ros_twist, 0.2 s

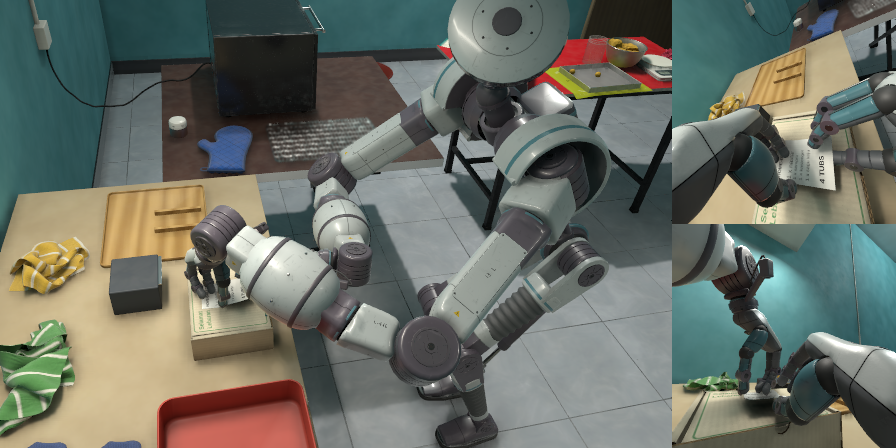R 732 107 100, 85 8 -52, 49 -49 72, 19, tips 22 37 153, 29 78 155, 6 75 154. L 811 140 94, -8 14 -99, -51 85 16, 39, tips 21 -28 153, 30 -86 154, 6 -88 154. Base. Camera 803 1108 1047, -21 -76 -62, -97 22 5

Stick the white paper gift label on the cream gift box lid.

right_twist: {linear: {x: -0.025, y: 0.001, z: 0.001}, angular: {x: 0.00, y: 0.00, z: 0.00}}
right_gripper: {position: 0.020}
right_thumb: {thumb_x: 0.000, thumb_y: 0.000, thumb_z: 0.000}
right_index: {index_x: 0.000, index_y: 0.000, index_z: 0.000}
right_middle: {middle_x: 0.000, middle_y: 0.000, middle_z: 0.000}
left_twist: {linear: {x: 0.000, y: 0.000, z: 0.000}, angular: {x: 0.00, y: 0.00, z: 0.00}}
left_gripper: {position: 0.045}
left_thumb: {thumb_x: 0.000, thumb_y: 0.000, thumb_z: 0.000}
left_index: {index_x: 0.001, index_y: -0.006, index_z: 0.004}
left_middle: {middle_x: 0.000, middle_y: 0.000, middle_z: 0.000}
cmd_vel: {linear: {x: 0.000, y: 0.000}, angular: {z: 0.00}}
